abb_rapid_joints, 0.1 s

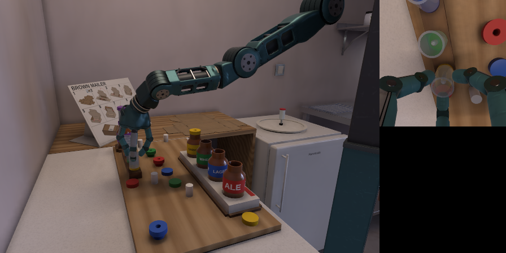R joints -61 55 30 -38 -53 -123, 442 518 1008, 12 4 -99, -94 -32 -13, 30, tips 0 -21 153, 21 12 152, -21 12 153. Torso joints 821. Base. Camera -162 963 1314, 62 -73 -28, -77 -64 0
MoveAbsJ [-61.2,54.7,29.9,-38.4,-52.9,-122.9], vmax, fine, tool0;
g_MoveTo 30.0;
Set_thumb [0.0,-21.4,152.8];
Set_index [20.8,12.0,152.1];
Set_middle [-21.2,12.3,152.7];
Set_torso [821.2];
Set_base [0.0,0.0,0.0];

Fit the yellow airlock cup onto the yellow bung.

MoveAbsJ [-61.1,54.8,29.7,-38.5,-52.9,-122.9], vmax, fine, tool0;
g_MoveTo 28.6;
Set_thumb [0.0,-22.8,152.6];
Set_index [17.8,10.6,152.1];
Set_middle [-22.4,12.4,152.6];
